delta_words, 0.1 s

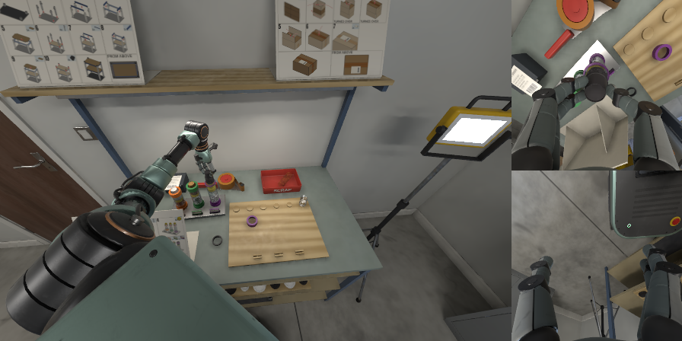R 241 1058 -225, 11 99 9, -79 4 61, 126, tips 0 -75 146, 12 74 147, -12 74 147. L -233 581 602, 0 100 2, 77 2 -64, 24, tips 0 21 145, 12 -20 147, -12 -21 146. Base. Head 35 43. Camera 1699, 0 69 73, 100 0 0

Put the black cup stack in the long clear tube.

Ri500500500 L down 3 tipaway 0 close 15t500492497i500507498m500506498 B500500500 E499500
